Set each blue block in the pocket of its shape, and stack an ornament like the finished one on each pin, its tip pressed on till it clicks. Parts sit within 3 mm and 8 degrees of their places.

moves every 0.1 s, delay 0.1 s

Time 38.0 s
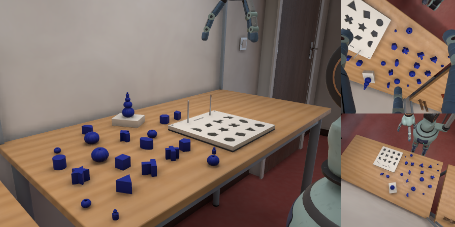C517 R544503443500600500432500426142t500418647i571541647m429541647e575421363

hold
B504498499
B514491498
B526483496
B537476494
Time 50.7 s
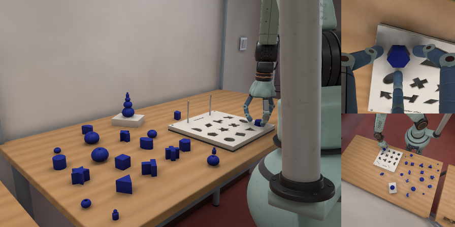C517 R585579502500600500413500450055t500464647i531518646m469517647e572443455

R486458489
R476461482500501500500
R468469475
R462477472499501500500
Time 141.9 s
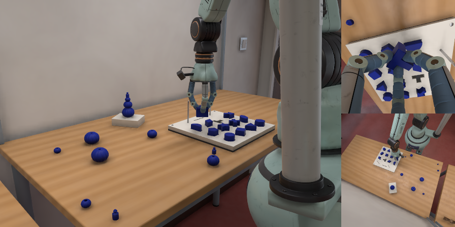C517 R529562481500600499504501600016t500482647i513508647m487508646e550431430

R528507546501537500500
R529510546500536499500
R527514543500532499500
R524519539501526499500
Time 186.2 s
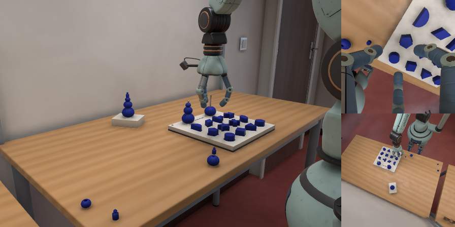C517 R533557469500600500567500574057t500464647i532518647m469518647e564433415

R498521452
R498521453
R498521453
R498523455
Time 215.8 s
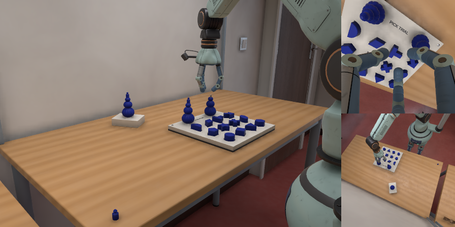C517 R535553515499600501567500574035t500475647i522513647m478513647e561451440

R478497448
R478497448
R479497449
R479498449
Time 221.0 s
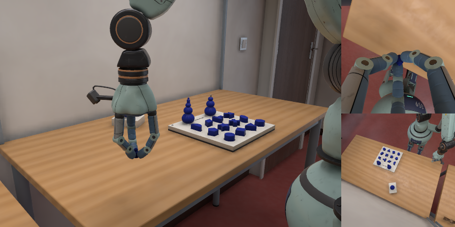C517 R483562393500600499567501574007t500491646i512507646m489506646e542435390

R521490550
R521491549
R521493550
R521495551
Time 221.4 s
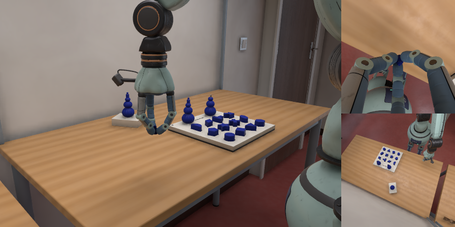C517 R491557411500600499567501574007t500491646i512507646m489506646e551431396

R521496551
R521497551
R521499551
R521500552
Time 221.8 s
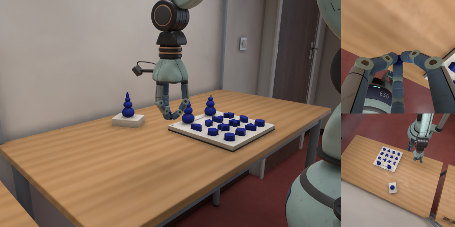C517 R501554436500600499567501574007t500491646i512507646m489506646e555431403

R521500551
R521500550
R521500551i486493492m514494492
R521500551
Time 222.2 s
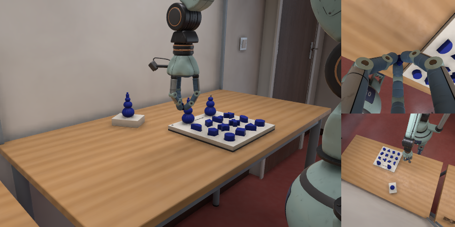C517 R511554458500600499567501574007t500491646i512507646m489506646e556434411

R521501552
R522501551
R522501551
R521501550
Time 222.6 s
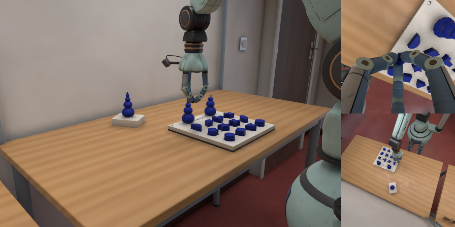C517 R520554481500600499567501574007t500491646i512507646m489506646e557439422

R521501550
R521501551
R521501552
R521502551
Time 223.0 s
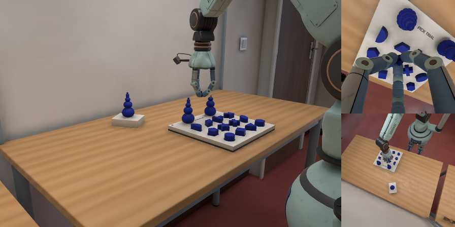C517 R530555503500600499567501574007t500491646i512507646m489506646e559447434

R522502550
R521503548
R517504539
R512505529
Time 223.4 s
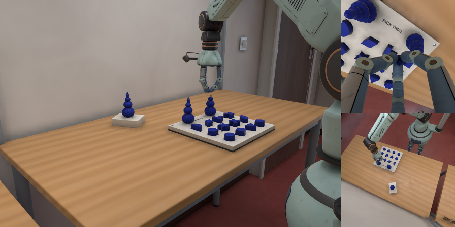C517 R539555524500600499567501574007t500491646i512507646m489506646e562459448

R506503516
Rm515495492
hold
hold
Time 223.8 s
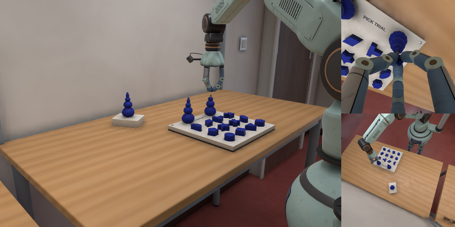C517 R543557533500600499567500574007t500491646i512507646m490506646e564466453

hold
R499502499
R499504498
R499506498
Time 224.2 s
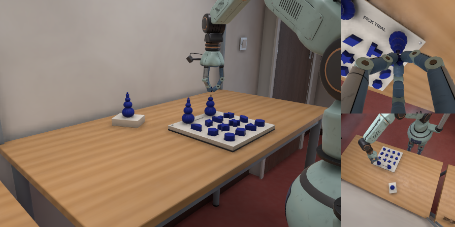C517 R542557532500600500567500574007t500491646i512507646m490507646e563465453

R499506499
R500506499
R500506500
R500506500
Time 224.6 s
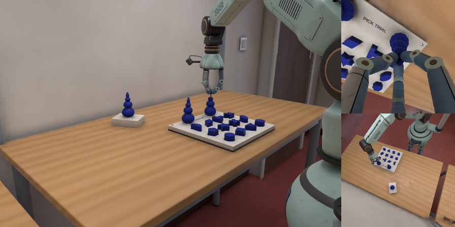C517 R542560532500600500567500574007t500491646i512507646m490507646e563466453

R500506500
hold
Rt500509495i485494491m514493492
hold
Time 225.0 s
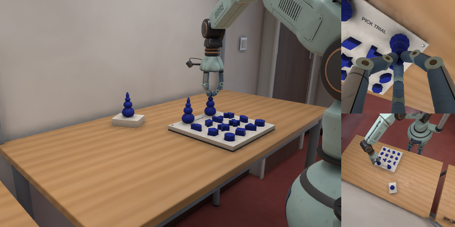C517 R542562532500600500567500574007t500491646i512507646m490507646e563467453

hold
R500501500t500515491i478488485m522489485
Rt500522485i470483475m531484475
Rt500523485i469482475m532484474
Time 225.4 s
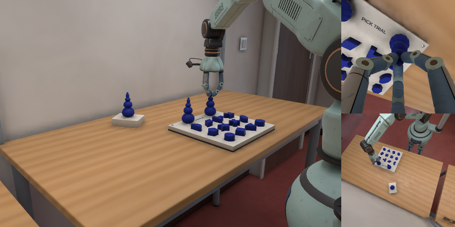C517 R542562532500600500567500574007t500492646i511508646m489506646e563467453

Rt500522486
R500502501
R500505501
R500506500
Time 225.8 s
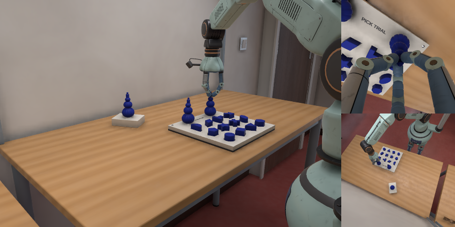C517 R542562532500600500567500574005t500493645i511507645m490506646e563467453

R500507500
Rm532487475
R500506500
Ri472480475
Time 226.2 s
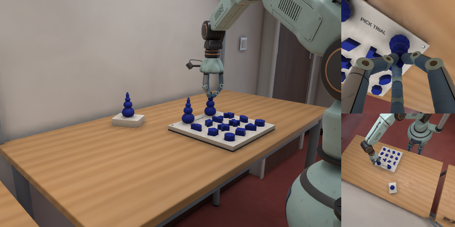C517 R542563532500600500567500574005t500493645i509509645m489504645e563467454

hold
Ri472479476m533489475
hold
Ri473479476m533490475
R499506501
R499507501
Ri473478476m534491475
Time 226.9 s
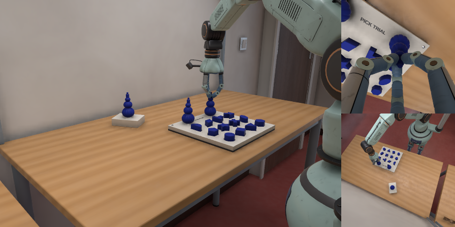C517 R542563532500600500567500574005t500493645i509509645m489504645e563467454

hold
hold
R500505501t500511494i485488490m518493490
R499502501t500501500i499500500m500499500
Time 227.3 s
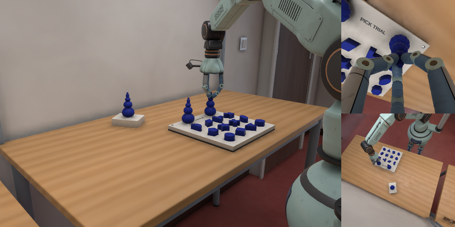C517 R542563532500600500567500574005t500493645i510508645m490504645e563467454

Rt500498500i501501500m498501500
Rt500496500i503502500m497502500
R500502500t500487500i510504500m493506500
Rt500474500i522510500m482513500
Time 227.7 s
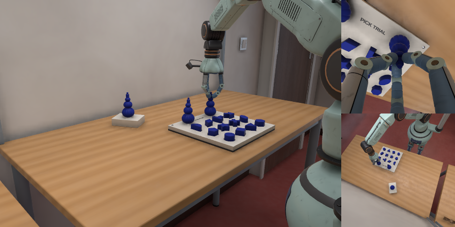C517 R542564532500600500567500574010t500490646i511510645m486505646e563468454

Rt500480500i516507501m484511500
R500498500t500489500i509503501m491507500
R500488500
R500475500t500500501m500500501
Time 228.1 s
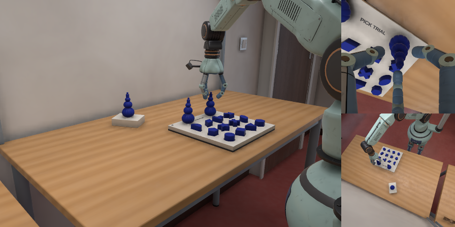C517 R542563532500600500567500574050t500467646i529517646m471516646e563467454

R502462498
R506456494
R517464483
R527479473
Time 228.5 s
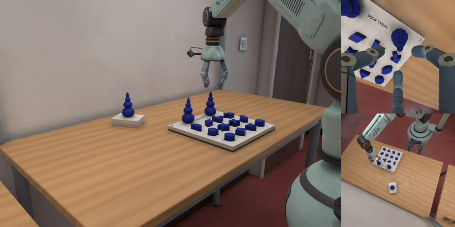C517 R543549531500600500567500574050t500467647i529516646m471516647e564461450

R527491473
R521497479
R511500489
hold
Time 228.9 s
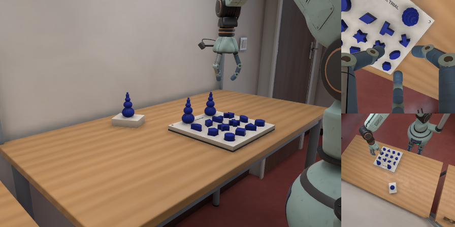C517 R553543520500600500567500574050t500467647i529516646m471516647e569448440

hold
hold
hold
hold
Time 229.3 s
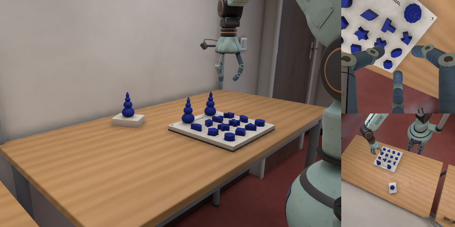C517 R554543519500600500567500574050t500467647i529516646m471516647e570448440

hold
hold
hold
hold
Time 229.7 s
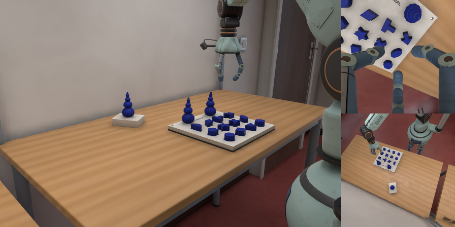C517 R554543519500600500567500574050t500467647i529516646m471516647e570448440

hold
hold
hold
hold
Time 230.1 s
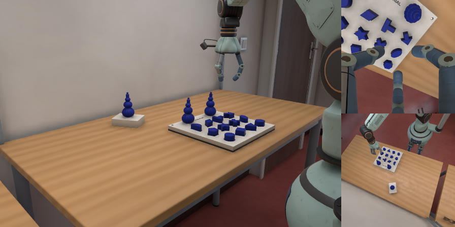C517 R554543519500600500567500574050t500467647i529516646m471516647e570448440

done
